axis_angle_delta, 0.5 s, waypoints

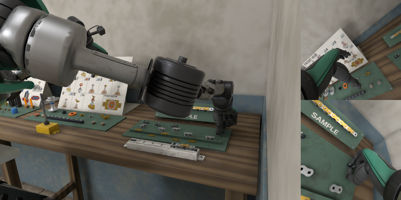R 599 -474 2, 0 0 -100, 100 -1 0, 6, tips 18 32 107, 18 63 108, 7 43 74, -10 40 66, -22 39 59. L 589 24 223, 0 0 -100, -100 0 0, 96, tips 15 12 123, 21 -106 124, 4 -106 125, -13 -107 122, -28 -104 102. Base. Camera -210 -598 370, 86 43 -28, 43 -90 -6

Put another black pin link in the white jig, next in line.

right position: 0.0 0.0 -0.1; rotation: -0.01 0.99 0.12 0.1; gripper: 0.1; thumb: 0.0 0.1 -0.1; index: 0.0 -0.4 -0.1; middle: 0.0 0.0 0.0; ring: 0.0 0.0 0.0; little: 0.0 0.0 0.0
left position: 0.0 0.0 0.0
base: 0.0 0.0 0.0
